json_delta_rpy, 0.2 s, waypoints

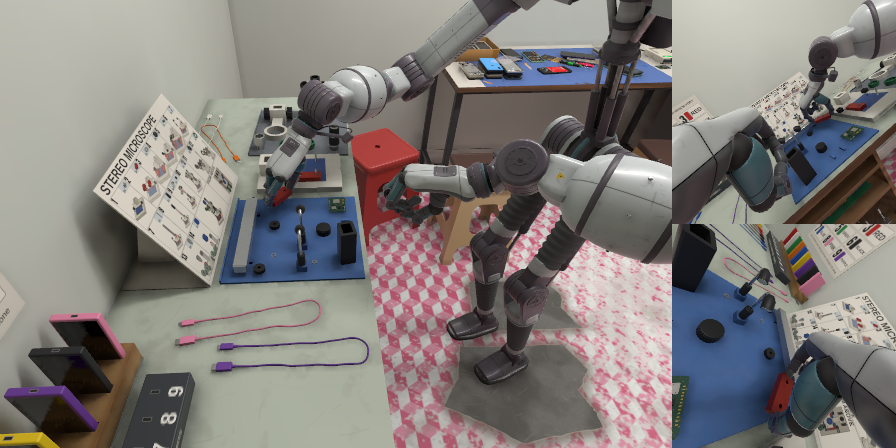R 749 -160 855, 20 -26 -95, 80 59 1, 42, tips 21 15 153, 21 100 155, 9 56 79. L 555 123 947, 37 -21 -91, -78 45 -42, 0, tips 24 -48 133, 28 -65 135, 9 -55 85. Base. Camera 882 694 1478, -24 -72 -65, -95 32 -1

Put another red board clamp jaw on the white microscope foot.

{"right": {"position": {"x": -7.1, "y": -10.4, "z": 11.9}, "rotation": {"roll": 0.4, "pitch": 0.3, "yaw": 9.5}, "grip": 0.23, "thumb": {"thumb_x": 1.2, "thumb_y": 16.8, "thumb_z": -1.5}, "index": {"index_x": 1.4, "index_y": -14.2, "index_z": -1.1}, "middle": {"middle_x": 0.0, "middle_y": 0.1, "middle_z": 0.0}}, "left": {"position": {"x": 0.1, "y": -0.2, "z": -0.5}, "thumb": {"thumb_x": 0.7, "thumb_y": -1.6, "thumb_z": -0.3}, "index": {"index_x": 0.9, "index_y": 1.9, "index_z": -0.7}, "middle": {"middle_x": 0.0, "middle_y": -0.2, "middle_z": -0.3}}, "base": {"forward": 0.0, "left": 0.2, "turn_left": 0.0}}
